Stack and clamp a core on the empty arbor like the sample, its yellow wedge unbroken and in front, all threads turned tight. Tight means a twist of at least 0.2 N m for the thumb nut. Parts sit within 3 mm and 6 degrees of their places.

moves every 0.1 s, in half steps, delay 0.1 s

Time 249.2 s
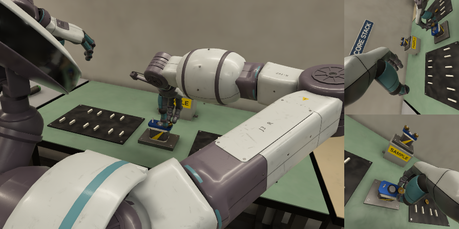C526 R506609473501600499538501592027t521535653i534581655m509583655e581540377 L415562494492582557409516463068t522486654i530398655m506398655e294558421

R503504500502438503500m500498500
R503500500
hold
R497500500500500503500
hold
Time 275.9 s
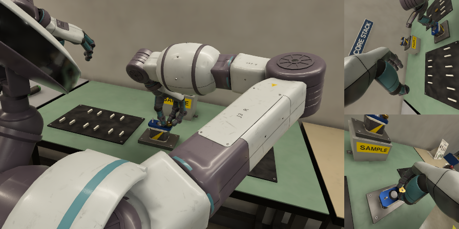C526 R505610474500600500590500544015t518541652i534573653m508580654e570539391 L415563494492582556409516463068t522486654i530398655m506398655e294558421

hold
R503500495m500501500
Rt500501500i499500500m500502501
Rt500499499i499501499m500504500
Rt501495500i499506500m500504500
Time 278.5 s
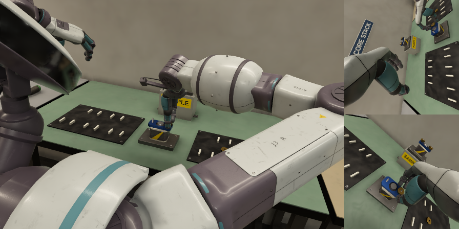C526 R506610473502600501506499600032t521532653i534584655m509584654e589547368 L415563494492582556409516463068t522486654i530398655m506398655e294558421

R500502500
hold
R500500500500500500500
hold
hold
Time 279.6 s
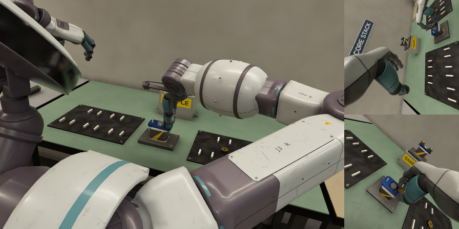C526 R506610473500600504504496600019t521538653i534577655m509577655e590549366 L415563494492582556409516463068t522486654i530398655m506398655e294558421

Rt502513496i499493498m500495497
Rt503523492i498489496m499489495
R500500500t503527490i498487495m499487494
Rt503527490i498486495
hold
Rm500488495
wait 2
R500500500500502500500
R498498501500514500500
R498498501500526500500e485484520
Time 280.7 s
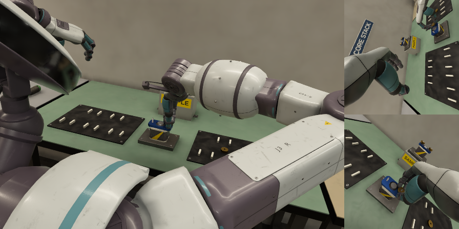C526 R506610473500600504505496600016t522540652i534575654m509576654e590549366 L415563494492582556409516463068t522486654i530398655m506398655e294558421

R498498501500534500500
R498498501502538499500
R498498501502538499500
R498498501499538498500e475478533
R498498501499538498500t509525491i497489496
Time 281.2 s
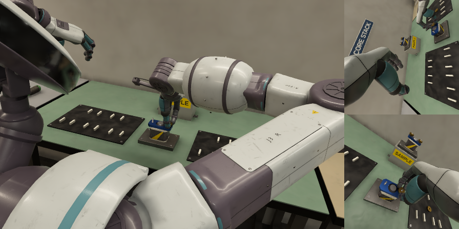C526 R506610473501600504536495593015t516540652i535574654m509577654e586546372 L415563494491582556409516463068t522486654i530398655m506398655e294558421

R498498501499538498500
R498498501502538499500t512524492m499486494
R498498501502538499500
R498498501499538498500t515524493i497491497e466482537
R501498502499538498500
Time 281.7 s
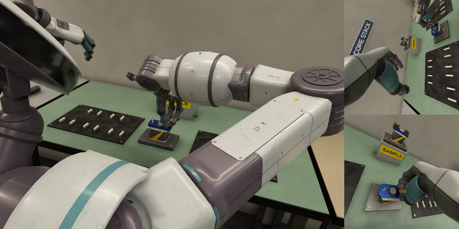C526 R506610473503600504564495576014t513541652i534572653m510578655e579543381 L415563494491582556409516463068t522486654i530398655m506398655e294558421

R500498500499540498500t515523492i498492497m498484493
R503498500499540498500t511523492i498493497
R503498498499538498500t507522493i498494498
R503498498502536499500t505523492i498493498m499481492e470492529
R503498498502526499500
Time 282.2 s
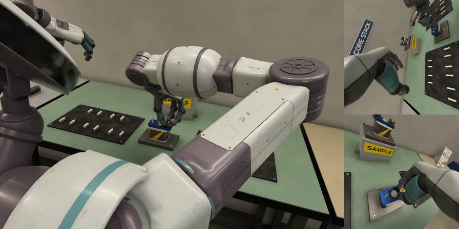C526 R505610474503600502586496551013t521541652i533570653m508580655e571541390 L415563494491582556409516463068t522486654i530398655m506398655e294558421

Rt509524492m499480492
hold
Rt511522493i499496498
hold
Rt511521493m500481492
Rt511520494i498497499
hold
Rt509516495i499497499m499485494
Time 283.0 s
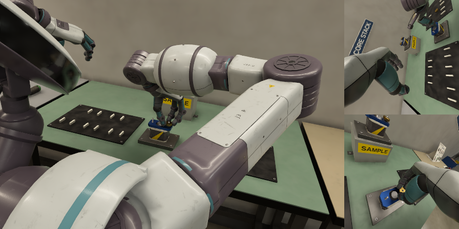C526 R505610474504600502589496545014t519541652i534570653m509580655e569540392 L415563494492582556409516463068t522486654i530398655m506398655e294558421

R503500495t503506498i500498499m499494498
Rt500500499i500499500m499500500
Rt499500500i500500499m500501500
Rt499500500m500501500
Rt499500500i500501500m500501500
Rt499499500i499502500m500503500
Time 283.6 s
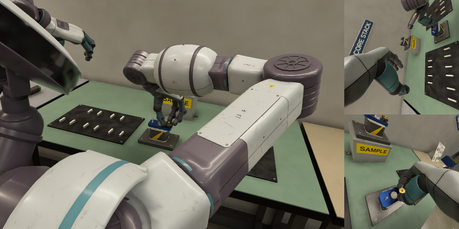C526 R505610474504600502590495544018t519538653i535572653m509581656e569540392 L415563494492582556409516463068t522486654i530398655m506398655e294558421

Rt500494499i500509500m500506499
Rt501493500i500512500m500504499
Rt502495500i499512500m500500499
Ri499505501
Rt501500501i499500501
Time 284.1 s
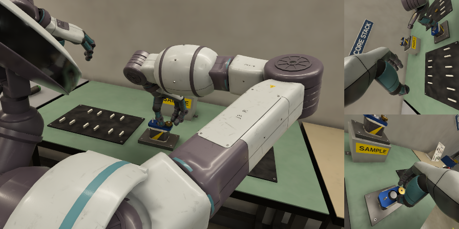C526 R506610473504600502590495544033t520532653i534585654m509585655e569540392 L415563494492582556409516463068t522486654i530398655m506398655e294558421

hold
hold
Rt501500500
Rt501500500
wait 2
Rt501499500i500501500m500501500
Rt501498500
R500500500
R500496500
R500486500
R501472502
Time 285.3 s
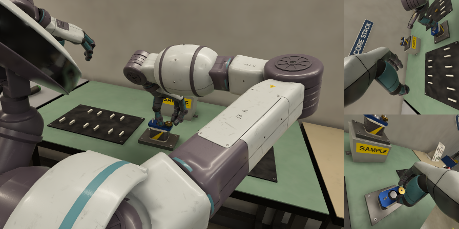C526 R506610473504600502590495544034t522531653i533585655m509585655e569540392 L415563494492582556409516463068t522486654i530398655m506398655e294558421

R506464501500496500500t499500500
R513460497500490500500
R523468494497482500500
R531480494497474500500e535490454
R539490495498468501500
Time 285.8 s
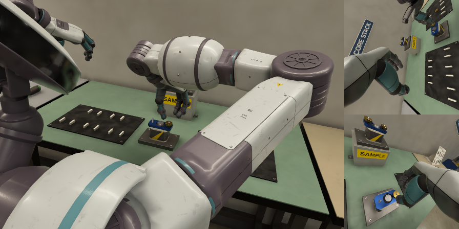C526 R508601473504600502586495550034t521530653i533585655m509585655e572537388 L415563494492582556409516463068t522486654i530398655m506398655e294558421

R542496492498466501500
R547502491498464501500
R547502491500462503500
R547502491500462503500e548522432
R545506490500464503500e545522431
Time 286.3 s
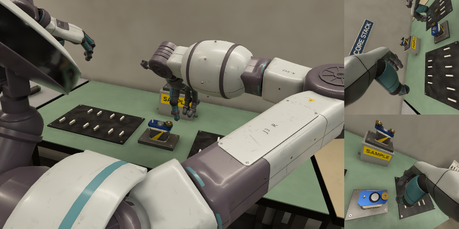C526 R519600471504600501566497575034t521530653i533585655m509585655e584540372 L415563494492582556409516463068t522486654i530398655m506398655e294558421

R544508491501464502500e542528434
R545512492500464500500e539530436
R543514494498464501500e536528436
R542516492500462503500
R542516492500462503500
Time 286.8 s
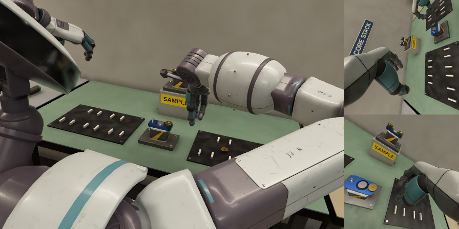C526 R530602469503600501538498592034t521530653i533585655m509585655e594546356 L415563494492582556409516463068t522486654i530398655m506398655e294558421

R542516492500464503500
R542516492500464503500
R542516492498464501500
R542516492498462501500e513520462
R543516494500462503500
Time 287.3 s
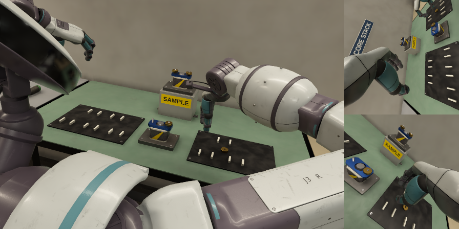C526 R541606467502600501505499600034t521530653i533585655m509585655e601555342 L415563494492582556409516463068t522486654i530398655m506398655e294558421

R543516494500464503500
R544518491500464503500
R542516492498464501500
R542516492498464501500
R538516493498466501500
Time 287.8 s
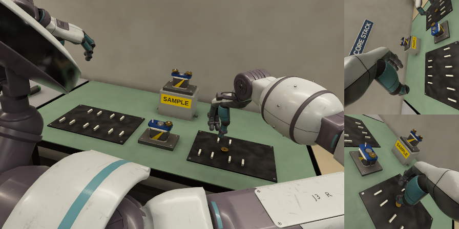C526 R553611465500600501471499596034t521530653i533585655m509585655e603561335 L415563494492582556409516463068t522486654i530398655m506398655e294558421

R533520494500472503500e501514494
R525518496501480502500e502510499
R514516499500488500500e500506500
R506512498499492498500
R502506499
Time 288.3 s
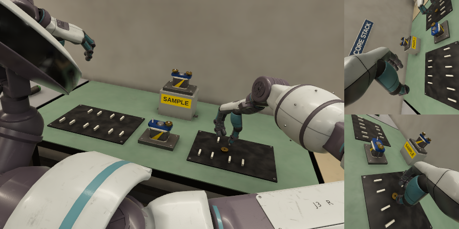C526 R560615464499600502451498587034t521530653i533585655m509585655e604564333 L415563494492582556409516463068t522486654i530398655m506398655e294558421

R500502500500500500500
hold
hold
hold
R502508499
R500520497
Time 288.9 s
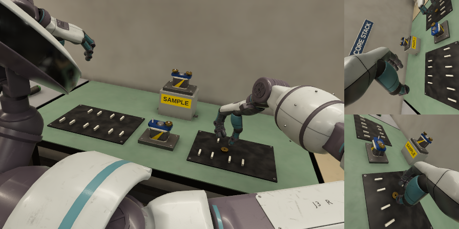C526 R560616464500600502450498586034t521530653i533585655m509585655e604565333 L415563494492582556409516463068t522486654i530398655m506398655e294558421

R501532494
R501536494
R502538496
R502536499
R500528500
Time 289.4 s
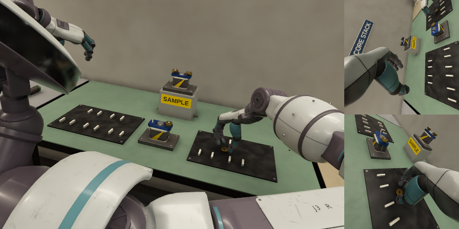C526 R561624463500600501450499586034t521530653i533585655m509585655e605567332 L415563494492582556409516463068t522486654i530398655m506398655e294558421

R500520500
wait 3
R500504500
Rt501500500
hold
hold
R499502498t500503500i500497500m500496500
Rt500506500i500493500m500493500
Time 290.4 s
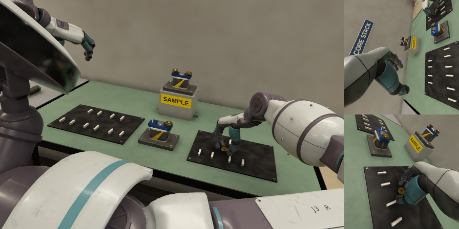C526 R561627463500600501450499586034t521531653i533585655m509585655e605569332 L415563494492582556409516463068t522486654i530398655m506398655e294558421

Rt500510500i500490500
Rt500510500i500495500m500494500
R500502500t500504500i500495500m500495500
R500502500t501504499i500497499m500497499
Rt502514495i499492497m499493496
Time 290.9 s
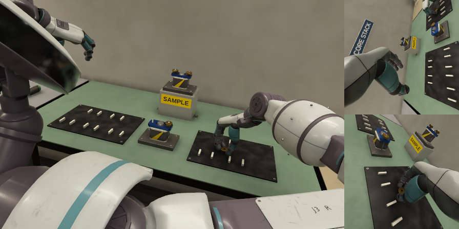C526 R561627462500600501450499586020t521538654i534577655m509578655e605569332 L415562494492582556409516463068t522486654i530398655m506398655e294558421

Rt503523492i498489496m499490495
Rt502521493i498491497
Rt502521493i498490497m500489496
Rt502521493i498489497
hold
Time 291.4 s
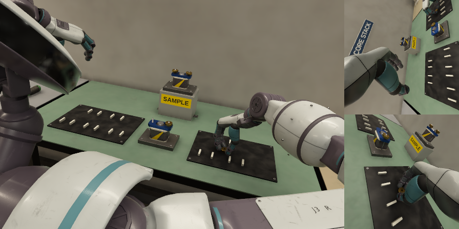C526 R561627462500600501450499586016t521539652i533575654m509577654e605569332 L415563494492582556409516463068t522486654i530398655m506398655e294558421

hold
hold
R498488501t502519494i499491497m499490496e500492500
R496476501498498501500t501518495e498486507
R485462504500492500500e497486510
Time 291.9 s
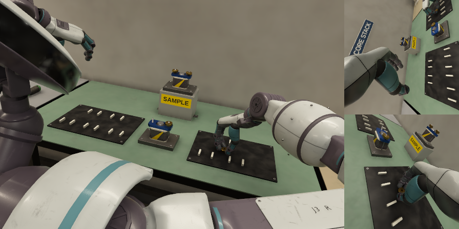C526 R560627463499600501450498586016t521539653i533574655m509577654e605568332 L415563494492582556409516463068t522486654i530398655m506398655e294558421

R472452507500484500500t501517495e495484522
R456452509500476500500i498492497m499491496e494486531
R444452513500470500500t501516495e491484540
R438458516498466501500e487488554
R432458518498464501500m500492497e485486558
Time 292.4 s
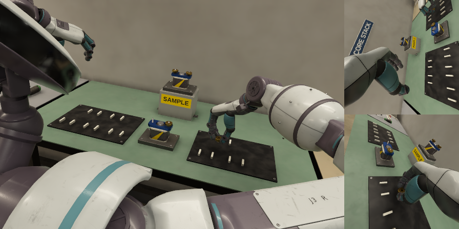C526 R552616464499600502436498577016t521539653i533574654m508576654e603565338 L415563494491582556409516463068t522486654i530398655m506398655e294558421

R430460517498462501500t502517495e481484563
R430458515500462500500
R430458515500462500500
R431462516498464501500
R428470519498462501500e471488569
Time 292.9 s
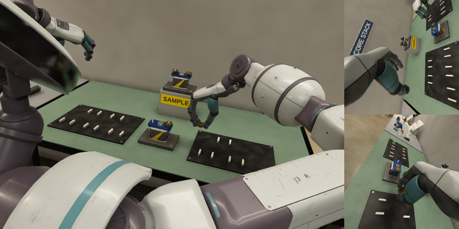C526 R534604468499600501414499551016t521539653i533574654m509577654e598561354 L415563494491582556409516463068t522486654i530398655m506398655e294558421

R425476518500462500500
R422484518500462500500
R421492516498464501500e462500571
R421498516498464501500e457498572
R421500519500462500500e453500573
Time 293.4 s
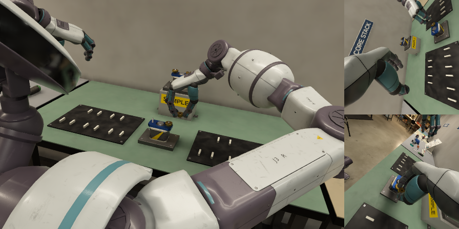C526 R514599473498600500402498519016t521539653i533574654m509577654e589560373 L415563494491582556409516463068t522486654i530398655m506398655e294558421

R422502518500464500500e450502573
R427506517500466500500e449502568
R440510512500474500500
R456514509500480500500
R475516504500488500500
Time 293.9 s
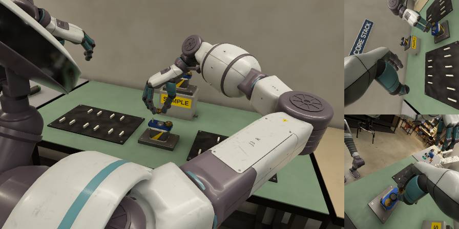C526 R495600477498600500401498488016t521539653i533574654m509577654e577560390 L415562494491582556409516463068t522486654i530398655m506398655e294557421

R490514503500494500500
R498510501
hold
hold
hold
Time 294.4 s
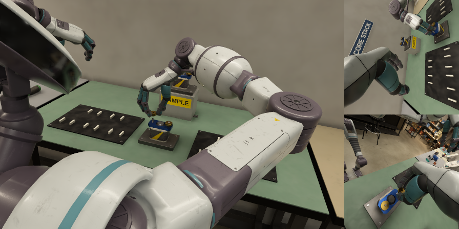C526 R491603477498600500402498482016t521539653i533574654m509577654e574562393 L415563494492582556409516463068t522486654i530398655m506398655e294558421

hold
R497504500
R497510500500502500500t501517495
R499516498
R499516498500502500500
R499514498
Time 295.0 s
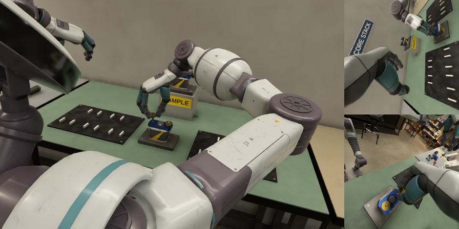C526 R491605477499600500401499483016t521539653i533574654m509577654e575563393 L415563494492582556409516463068t522486654i530398655m506398655e294558421

R500510500
R500510500
hold
hold
R500506500e498492501
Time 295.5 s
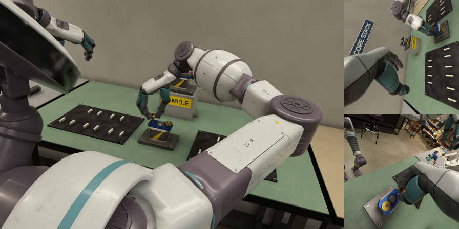C526 R491606477498600500401499484016t520539653i533574654m509577654e575564393 L415562494492582556409516463068t522486654i530398655m506398655e294558421

R500500500e498492501
R500498500
R502496499
hold
hold
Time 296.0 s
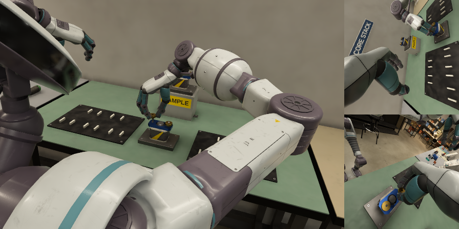C526 R491605477499600500401499484016t520539653i533574654m509577654e575563393 L415563494492582556409516463068t522486654i530398655m506398655e294558421

R500500500
R501504502
hold
R498502501
R497500500
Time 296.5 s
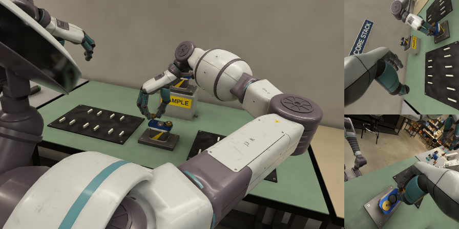C526 R491606477498600500401498484016t520539653i533574654m509577654e575563393 L415563494492582556409516463068t522486654i530398655m506398655e294558421

R498500497
R499502496
hold
R500502500
R501500502
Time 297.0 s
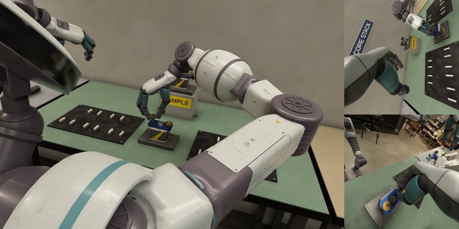C526 R491606477499600500401499484016t520539653i533574654m509577654e575563392 L415563494492582556409516463068t522486654i530398655m506398655e294558421

R501502502
hold
R498504501
R497504500
R499504498
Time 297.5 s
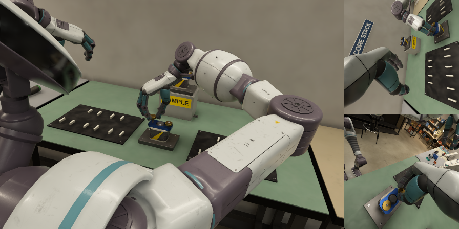C526 R491607477499600500401499484016t520539653i533574654m509577654e575564393 L415563494492582556409516463068t522486654i530398655m506398655e294558421

hold
hold
hold
R500504500
R500510500
R500512500
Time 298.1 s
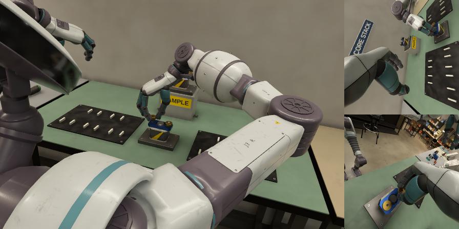C526 R491607477499600500401499484016t520539653i533574654m509577654e575564393 L415563494492582556409516463068t522486654i530398655m506398655e294558421

R500512500
hold
hold
hold
R498504501
R497502500500506500500
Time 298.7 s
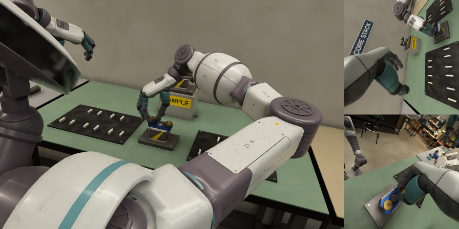C526 R491609477499600500401499484016t520539653i533574654m509577654e575565393 L415563494492582556409516463068t522486654i530398655m506398655e294558421

R500502500500542500500e527482466
R500502500500580500500
R500502497501594502500e550460427
R502502499501588502500
R500502500501582502500t503517495i499493498m500491496e525446447
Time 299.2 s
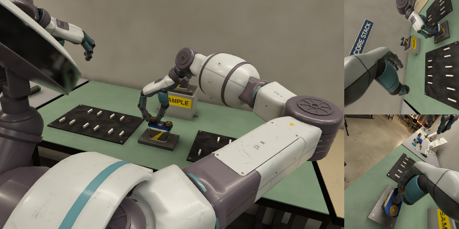C526 R491609477500600500404500529016t520539653i533574654m509577654e582559383 L415562494492582556409516463068t522486654i530398655m506398655e294558421

R500500500501576502500e514436456
R503500500502570503500
R503500500501568502500e495440478
R503500500502568499500
R500498500502568499500e491484505
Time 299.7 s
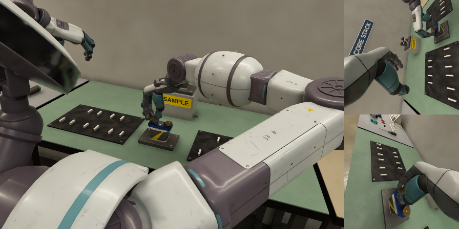C526 R491609477498600499443500582016t521539653i534574654m509577654e585544374 L415563494492582556409516463068t522486654i530398655m506398655e294558421

R503498500502570499500e498526517
R503500500502576499500e496548531
R503498500500586497500e478546553
R503498500499596498500
R502498499499606498500e436478574
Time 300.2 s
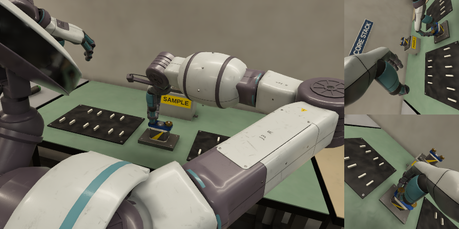C526 R491609477498600500507500600016t522539653i534575655m509577654e582549380 L415563494491582556409516463068t522486654i530398655m506398655e294558421

R502498499499610496500e418450577
R502498499499612496500e405448580
R502496499498612497500e399448575
R503498498495612497500e394436563
R500498497495610497500e389426553
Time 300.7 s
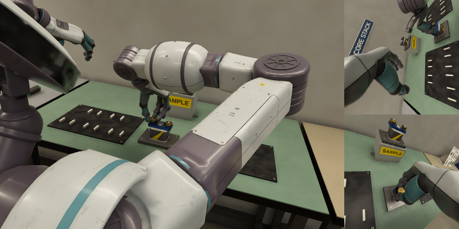C526 R491609478497600501587502549017t522539653i534575655m509576654e562540398 L415563494491582556409516463068t522486654i530398655m506398655e294558421

R500496497498610497500e389422540
R502496496498598497500t499517495m499493498e403426523
R502496496499558498500
Re477482503
R502496496498502501500
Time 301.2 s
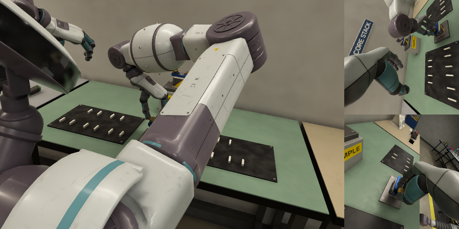C526 R491609478499600501594501466017t522538653i534574655m509576654e539523407 L414563494492582556409516463068t522486654i530398655m506398655e294558421

Rt499516495i499494498m500494497
Rt498516495
R502496496500484500500t498515496m500495498
R502496496500444500500
R502496496501408502500e551480457
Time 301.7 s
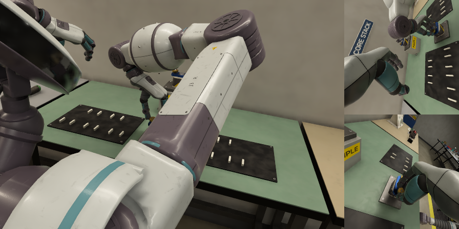C526 R491609478499600500595501468017t522538653i534574654m509575654e538523407 L415563494492582556409516463068t522486654i530398655m506398655e294558421

R502498496501390502500
R502498496501386502500m500495498e601520441
R502498496501384502500t499514496i499495499e624564440
R502498496502386503500i499495498
R503498498502386503500t498513496
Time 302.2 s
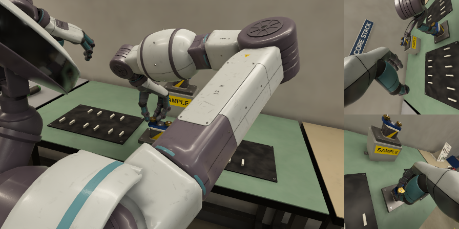C526 R491609478500600499582501557017t522538653i534574655m509576654e557526395 L414563494492582556409516463068t522486654i530398655m506398655e293558421

R502498496502388503500m500496498
R503500498502396503500t498514496m499495498e584552426
R503500498501404504500t498515495i498493498m499493497
R503500500502432503500t499516495i498492498
R504502502t499516495m500492497
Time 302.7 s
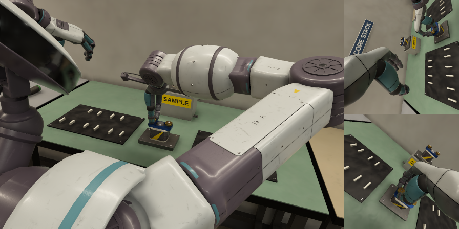C526 R491609477500600499503501600017t521539653i534575654m509577654e579539379 L415563494492582556409516463068t522486654i530398655m506398655e294558421

R503502500502518503500t499517495i498491497m500492497e503526508
R501502502500560503500e490542536
R501504502498588501500t500516495
R501502502499602498500
R500502500499608498500e417462579
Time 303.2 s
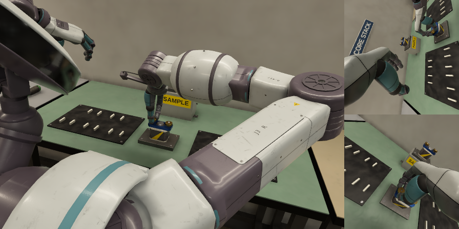C526 R491609477497600500527501596016t521539653i534574654m509576654e578546384 L415563494492582556409516463068t522486654i530398655m506398655e294558421

R502502499499612498500e408458578
R502500499498612497500e403460574
R503502498496612495500e397446564
R500502497496612495500t502519494e390430551
R500500497498612497500e394434540
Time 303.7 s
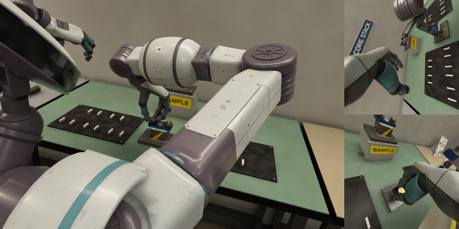C526 R491609478497600501596503529017t520538653i533574654m509576653e556535402 L415563494491582556409516463068t522486654i530398655m506398655e294558421

R500500497496594498500e427468530
R500500497497552500500
hold
hold
hold
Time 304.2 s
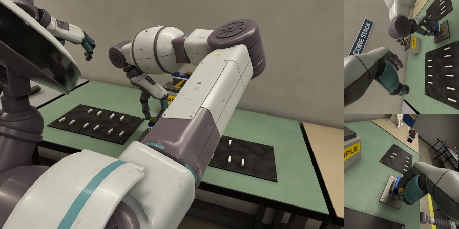C526 R491609478499600500594501465016t521538653i533574654m509576654e540527408 L415563494492582556409516463068t522486654i530398655m506398655e294558421

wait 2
Rt500512497i499495499m500495499
Rt500502500i500499500m500499500
Rt500499500i500501500m500501500
R500500497
Rt500500499i500501500m500501500
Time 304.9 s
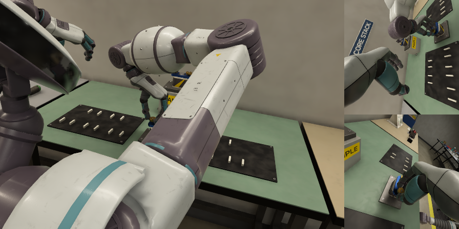C526 R491609478499600500594501465019t521536653i534575655m509576654e540527408 L415563494492582556409516463068t522486654i530398655m506398655e294558421

Ri500501500m500502500
Rt499497500i500504500m500505500
Rt499493500i500511500m500508500
R500500500500500500500t500489500i500516500m500511500
Rt500489500i500520500m500512500
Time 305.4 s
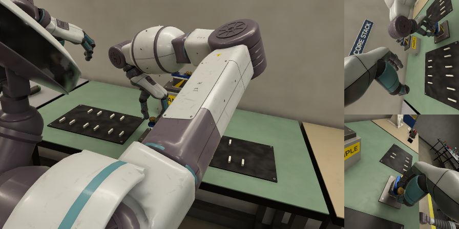C526 R491609477499600500594501466031t521531653i534581654m509583654e540527408 L415563494492582556409516463068t522486654i530398655m506398655e294558421

R500502500t501489500i499521499m500512500
Rt500492500i499519498m500509500
Ri499512499m500506500
Rt500498500i500505500m500505500
Ri501502501m500504500
